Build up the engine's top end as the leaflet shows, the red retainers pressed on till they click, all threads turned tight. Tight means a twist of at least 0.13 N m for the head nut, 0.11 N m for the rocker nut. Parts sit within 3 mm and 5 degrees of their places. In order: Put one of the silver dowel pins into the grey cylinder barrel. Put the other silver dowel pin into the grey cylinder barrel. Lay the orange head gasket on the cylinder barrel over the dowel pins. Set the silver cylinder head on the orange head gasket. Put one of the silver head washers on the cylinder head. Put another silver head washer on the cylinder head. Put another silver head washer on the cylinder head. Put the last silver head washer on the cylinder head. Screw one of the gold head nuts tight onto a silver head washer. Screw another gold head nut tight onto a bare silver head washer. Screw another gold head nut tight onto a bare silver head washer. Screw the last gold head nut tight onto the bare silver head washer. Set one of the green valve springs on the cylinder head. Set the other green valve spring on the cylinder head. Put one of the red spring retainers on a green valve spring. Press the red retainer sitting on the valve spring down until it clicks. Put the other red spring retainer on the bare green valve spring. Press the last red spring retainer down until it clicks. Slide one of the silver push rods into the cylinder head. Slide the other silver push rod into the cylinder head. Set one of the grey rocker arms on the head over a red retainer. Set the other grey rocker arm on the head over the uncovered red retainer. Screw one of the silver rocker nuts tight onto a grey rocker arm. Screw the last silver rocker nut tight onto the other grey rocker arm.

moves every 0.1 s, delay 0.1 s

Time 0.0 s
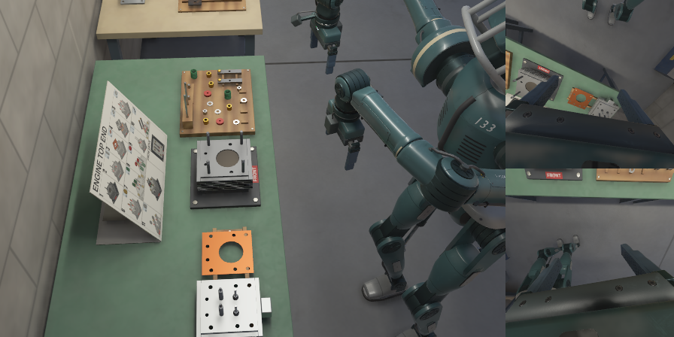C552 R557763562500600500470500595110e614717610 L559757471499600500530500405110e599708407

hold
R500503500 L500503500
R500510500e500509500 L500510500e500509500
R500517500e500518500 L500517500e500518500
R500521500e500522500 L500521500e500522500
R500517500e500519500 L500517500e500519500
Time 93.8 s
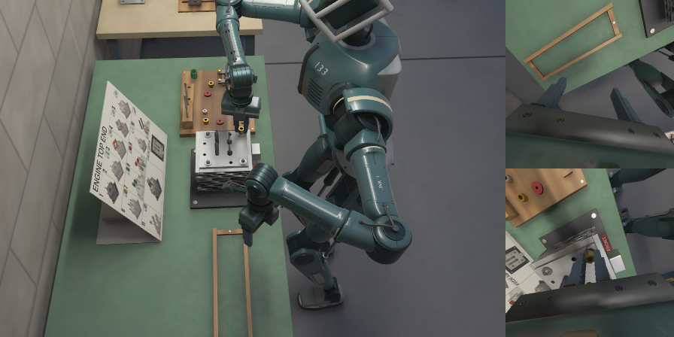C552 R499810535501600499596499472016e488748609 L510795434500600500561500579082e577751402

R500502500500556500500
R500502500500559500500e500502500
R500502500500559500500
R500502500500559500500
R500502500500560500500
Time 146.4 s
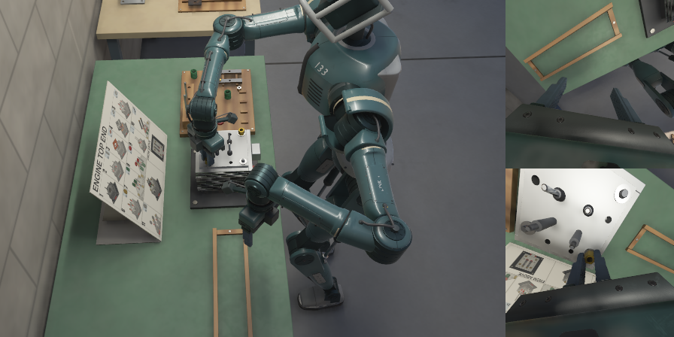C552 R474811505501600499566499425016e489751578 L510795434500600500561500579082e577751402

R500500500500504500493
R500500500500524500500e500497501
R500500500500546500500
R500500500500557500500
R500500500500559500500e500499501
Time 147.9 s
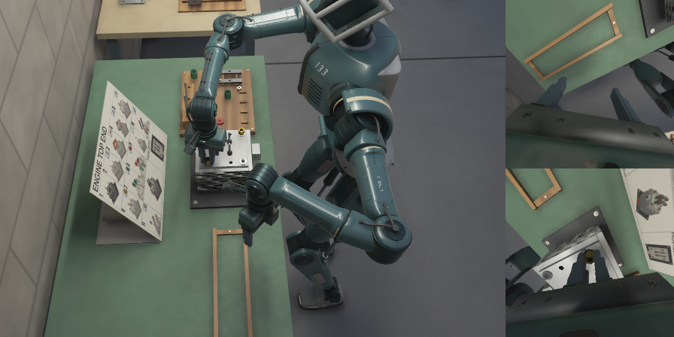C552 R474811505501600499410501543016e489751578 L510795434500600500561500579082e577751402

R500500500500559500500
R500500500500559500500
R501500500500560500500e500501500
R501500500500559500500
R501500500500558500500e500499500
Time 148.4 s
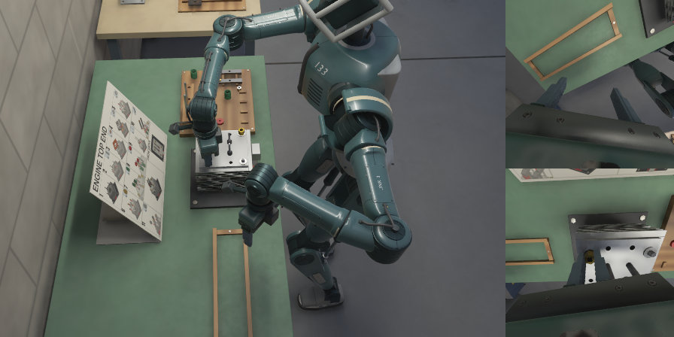C552 R474811505501600499497501600016e489751578 L509795434500600500561500579082e577750402

R501500500500559500500
R501500500500559500500
R501500500500558500500e500499501
R501500500500558500500
R501500500500555500510
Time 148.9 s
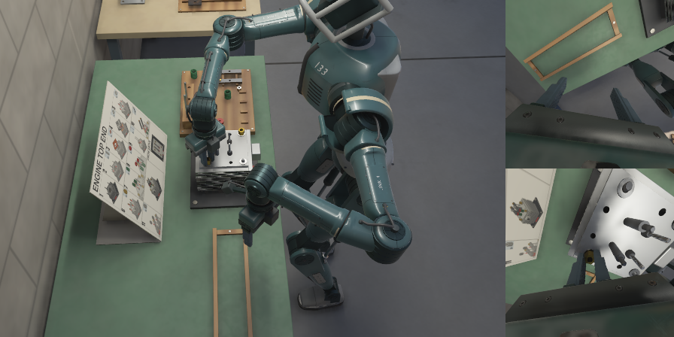C552 R474811505501600499587499549016e489751579 L510795434500600500561500579082e577751402

R501500500500535500500
R500500500500513500500
hold
hold
hold
R500500500500476500500
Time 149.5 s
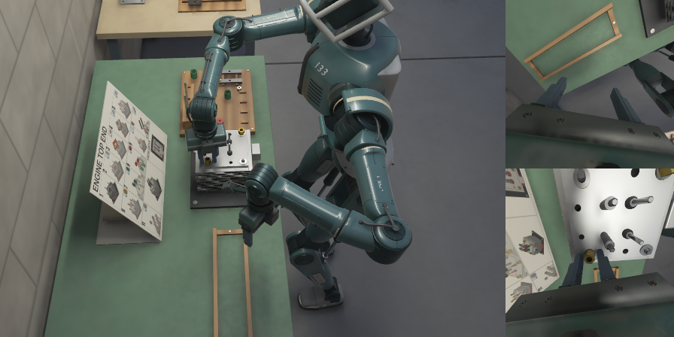C552 R474811505501600499598499519026e489752579 L510795434500600500561500579082e577751402

R500500500500453500500e500497501
R500500500500444500500
R499500500500443500500
R500500500500444500500
R500500500500444500500e500498500
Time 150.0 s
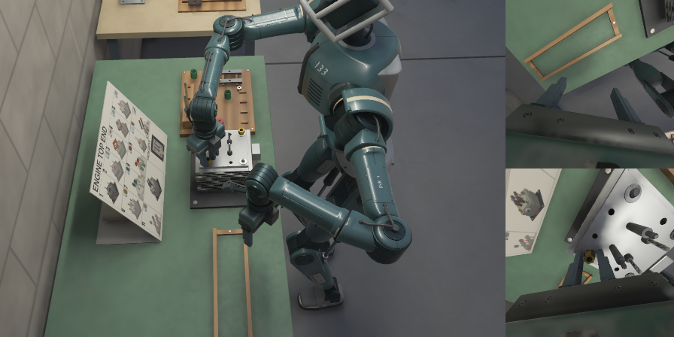C552 R474811505501600499549500587026e489752579 L510795434500600500561500579082e577750402

R500500500500444500500
R500500499500443500500
R500500499500443500500e500499500
R500500500500444500500
R500500500500444500500
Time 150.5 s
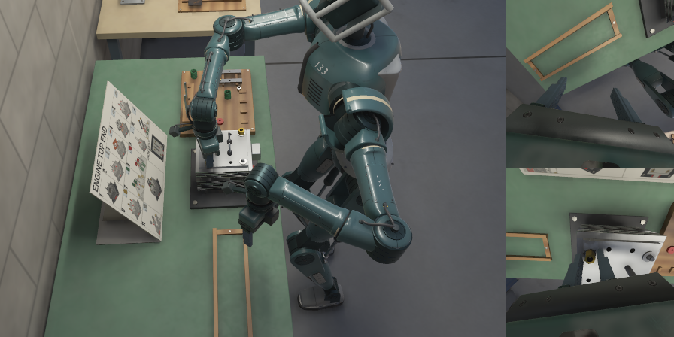C552 R474811505501600499450501587026e489751579 L510795434500600500561500579082e577751402

R500500500501443500500e500496498
R500500500501443500500
R500499500500443500500
R500499500500443500500
R500500501500444500500e500499501
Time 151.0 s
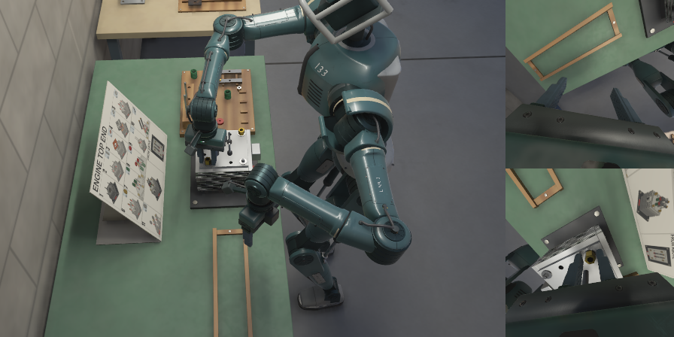C552 R474811505501600499400501500026e489751578 L510795434500600500561500579082e577751402

R501501500500443500500
R500501500500443500500
R500501500500444500500e500500501
R500500500500448500492
R500499500500467500500
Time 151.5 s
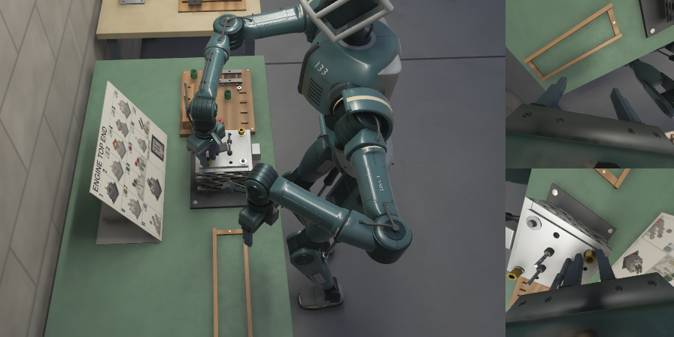C552 R474812505501600499450499413026e489751579 L510795434500600500561500579082e577750402

R500499500500488500500
R500500500500498500492
hold
hold
R500500500500504500500
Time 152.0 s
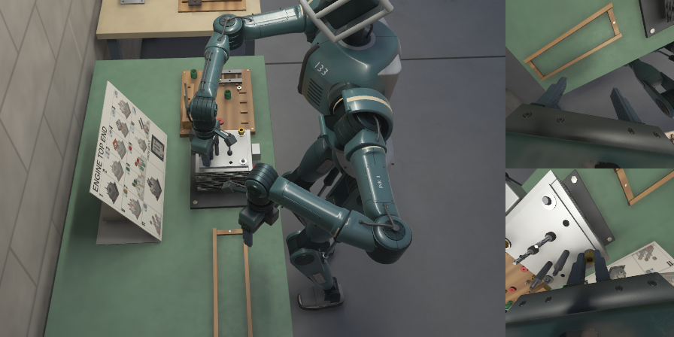C552 R474811505501600499469499405016e489751579 L510795434500600500561500579082e577750402

R500500500500523500493
R500500500500543500500e500498501
R500500500500552500500
R500500500500554500500
R500500500500554500500e500499499
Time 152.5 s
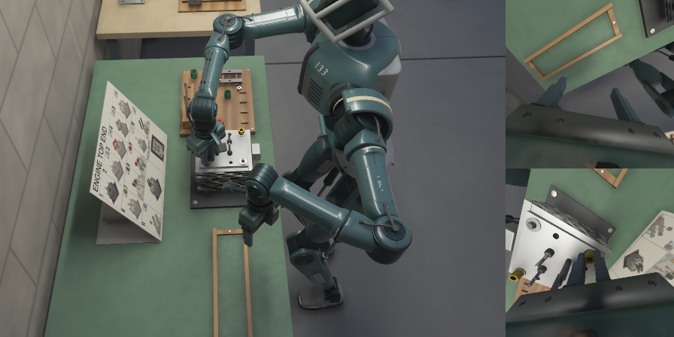C552 R474811505501600499419500441016e489751579 L510795434500600500561500579082e577751402

R500500500500554500500
R500500500500554500500
R500500500500554500500e500500499
R500500500500554500500
R500500501500554500500
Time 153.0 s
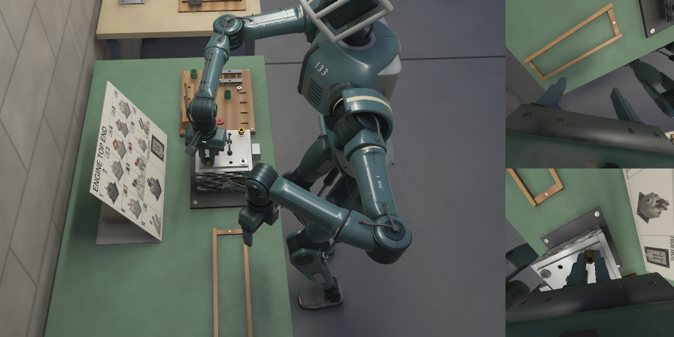C552 R474811505501600499407501536016e489751578 L510795434500600500561500579082e577751402

R500500501500555500500e500501501
R501500500500555500500
R501500500500554500500e500499500
R501500500500554500500
R501500500500554500500
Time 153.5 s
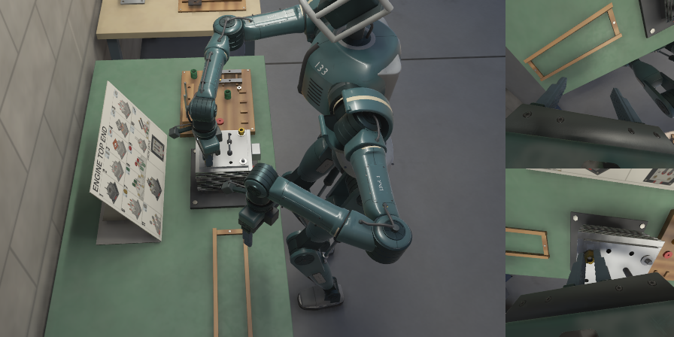C552 R474812505501600499481501598016e489751578 L510795434500600500561500579082e577751402

R501500500500554500500e500501500
R501500500500554500500
R501500500500554500500e500498501
R501500500500554500500
R501500500500550500500
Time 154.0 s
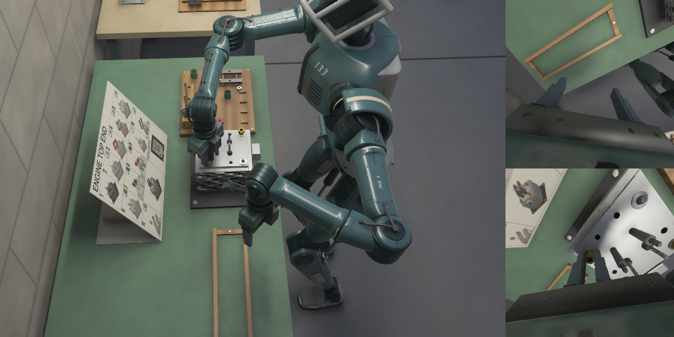C552 R474812505501600499573500568016e489751578 L509795434500600500561500579082e577750402

R501500500500531500500
R501500500500512500500
hold
hold
R500500500500501500510
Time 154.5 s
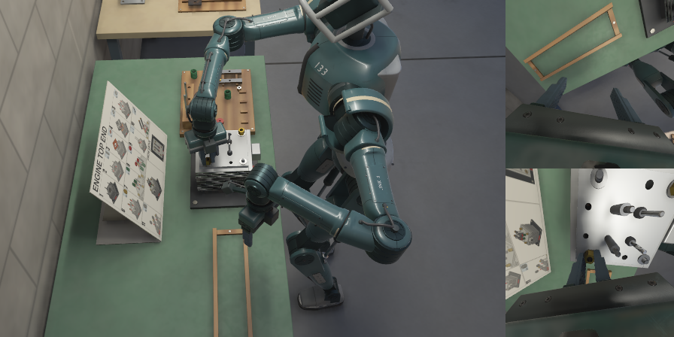C552 R474812505501600499593499537016e489752579 L509795434500600500561500579082e577751402

hold
hold
R500500500
R500499500
R500490500
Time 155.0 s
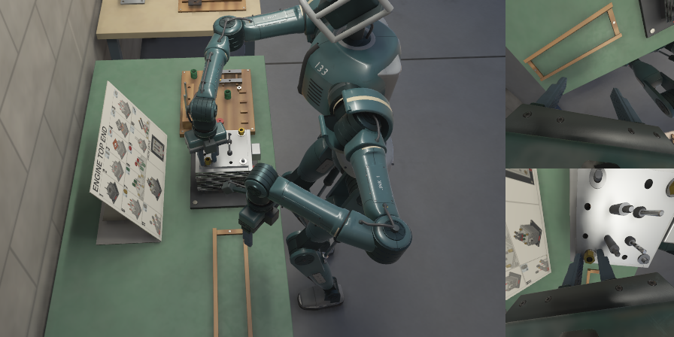C552 R474812505501600499593499536026e489752579 L510795434500600500561500579082e577751402

R500479501500499500500
R500466503500491500500
R499456506500482500500e499474507
R498452519500472500500
R497456533500464500500
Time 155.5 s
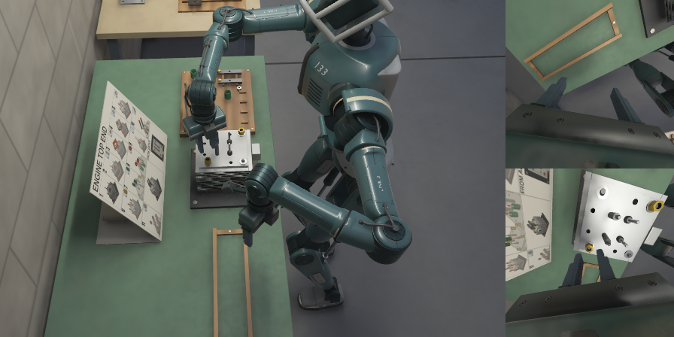C552 R474793509501600499581500558026e488742583 L510795434500600500561500579082e577751402

R495475548500461500500
R494499556500461499500
R493518558501461499500
R494529556501461500500e507516554
R495536554501461500500e510516551
